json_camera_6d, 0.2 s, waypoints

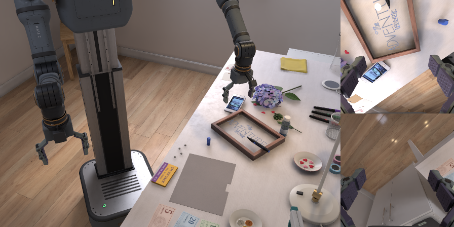R -316 135 1020, 1 79 61, 94 -22 28, 106. L 285 -60 1410, 1 79 61, -94 22 -28, 106. Camera 990, -1 -79 -61
{"right": {"position": [-0.316, 0.135, 1.020], "rotation": [-0.353, -0.568, 0.744, 0.936, -0.219, 0.277], "gripper": 0.106}, "left": {"position": [0.285, -0.060, 1.410], "rotation": [0.354, 0.568, -0.743, -0.935, 0.219, -0.278], "gripper": 0.106}}

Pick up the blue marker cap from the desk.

{"right": {"position": [-0.316, 0.162, 1.040], "rotation": [-0.353, -0.568, 0.744, 0.936, -0.219, 0.277], "gripper": 0.106}, "left": {"position": [0.286, -0.033, 1.431], "rotation": [0.354, 0.568, -0.743, -0.935, 0.220, -0.277], "gripper": 0.106}}
